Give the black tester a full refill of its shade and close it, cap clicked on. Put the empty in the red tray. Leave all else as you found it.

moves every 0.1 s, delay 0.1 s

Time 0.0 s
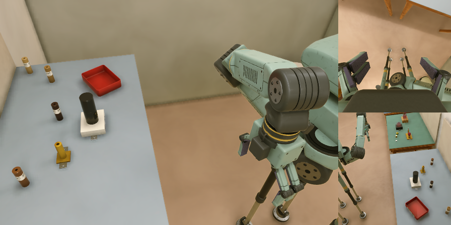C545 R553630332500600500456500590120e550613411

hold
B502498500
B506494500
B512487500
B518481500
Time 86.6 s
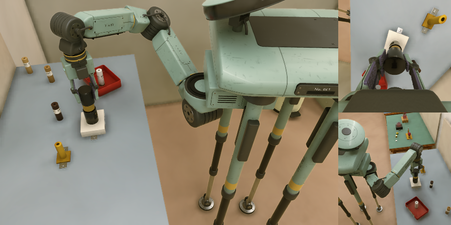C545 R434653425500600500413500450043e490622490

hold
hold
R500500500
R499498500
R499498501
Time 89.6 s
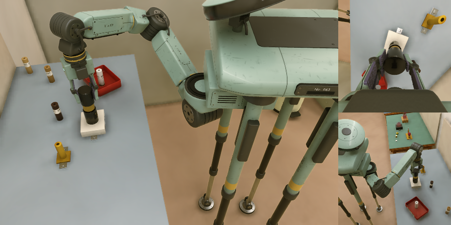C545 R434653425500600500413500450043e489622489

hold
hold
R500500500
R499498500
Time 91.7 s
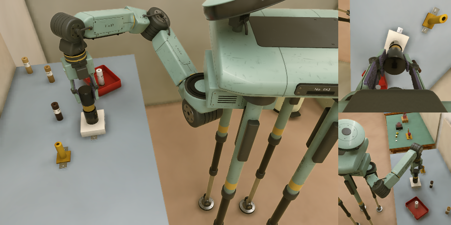C545 R434653425500600500413500450043e489623490

hold
R499502500
R499501499
hold
R499501499
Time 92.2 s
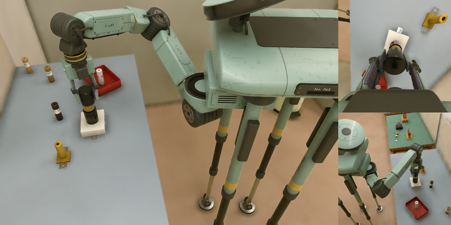C545 R434653425500600500413500450043e489622489

R499501499
hold
R499503499
hold
R499504499
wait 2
R499501499
R499499499
hold
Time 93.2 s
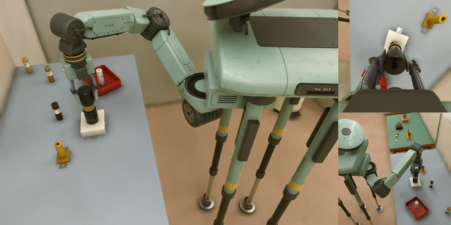C545 R434653425500600500413500450043e489622489

hold
hold
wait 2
R500501501
R500502501
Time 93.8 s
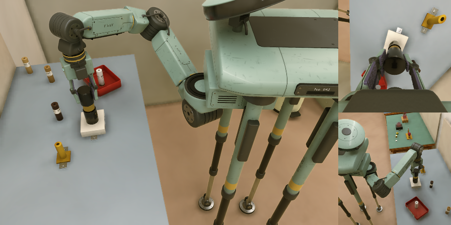C545 R434653425500600500413500450043e489622489

R500503500
R500503500
hold
R500500500
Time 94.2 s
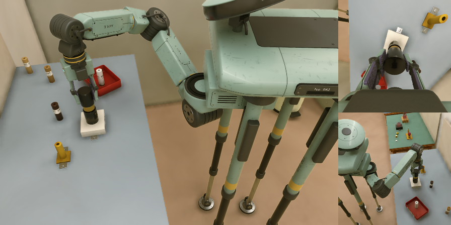C545 R433654425500600500413500450043e489623490

hold
R500501500
R500510500
R500519500
R500518500
R500513500
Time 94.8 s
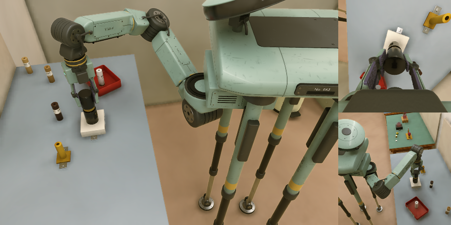C545 R433659425500600500413500450043e489625491

R500510500
R500512500
R500516500
R500518500
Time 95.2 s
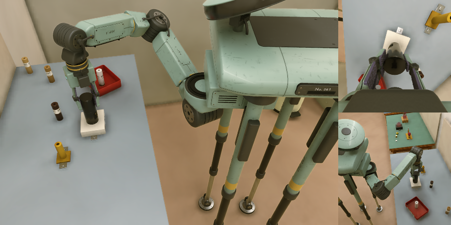C545 R434660425499600500413500450043e489625491

R500519500
hold
hold
R500510500
R500502500e498503500
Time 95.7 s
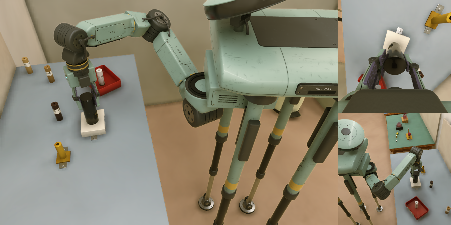C545 R434661425499600500413499450043e489625491

R500499500
R500498500
hold
hold
R500498500500500499517
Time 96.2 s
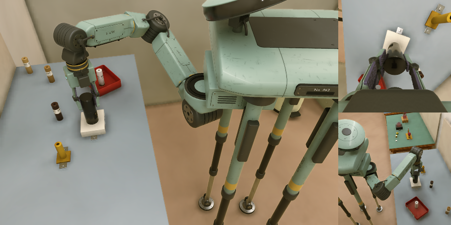C545 R434661425499600500413499450043e489626492

hold
hold
hold
hold
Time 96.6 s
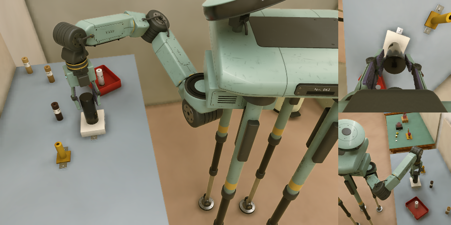C545 R434660425500600500413500450060e489626491

hold
R500495500500500500520
R500486500
R500477500
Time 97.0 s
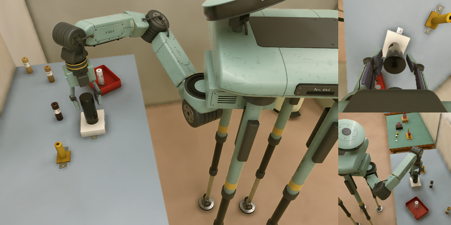C545 R434658425500600500413500450062e489625491

R500471500
R504469500
R511469499
R520475497
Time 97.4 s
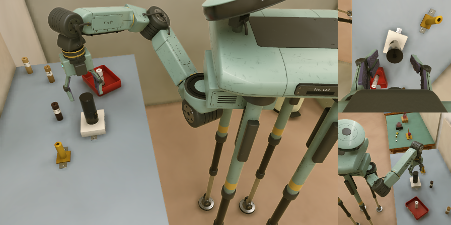C545 R435646425500600500413500450080e490619487

R528484496
R529492496
R523496497
R514499498
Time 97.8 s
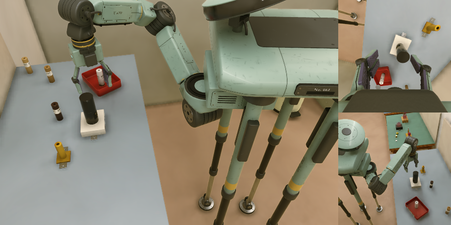C545 R446640423499600500413499450080e496616489

R506500499
R502500500
R501500500
Re497502500
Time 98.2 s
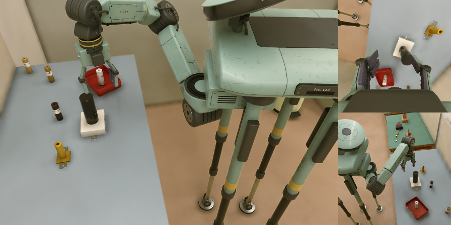C545 R448639423500600500413500450080e497616489

hold
hold
hold
hold
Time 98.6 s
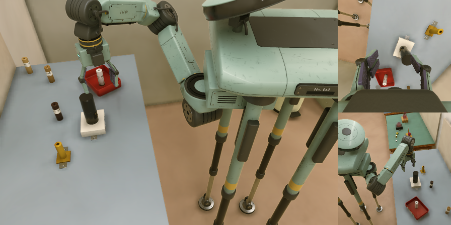C545 R448639423500600500413500450080e497616489

hold
hold
hold
hold
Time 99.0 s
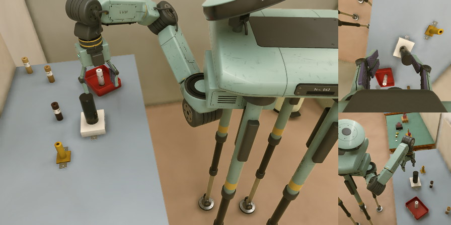C545 R448640423500600500413500450080e497616489

hold
hold
